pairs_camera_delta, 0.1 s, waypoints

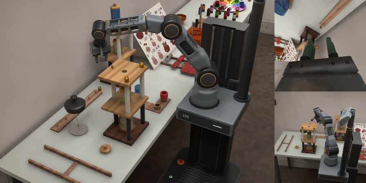R -188 -171 1771, -5 64 76, -93 24 -26, 36. Base. Camera 2006, -3 -82 -57

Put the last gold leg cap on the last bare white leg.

position x=-21 y=+28 z=+69 rotation rx=+1.4 ry=+8.0 rz=+6.4 | base forward=+0 left=+0 turn_left=+0.0
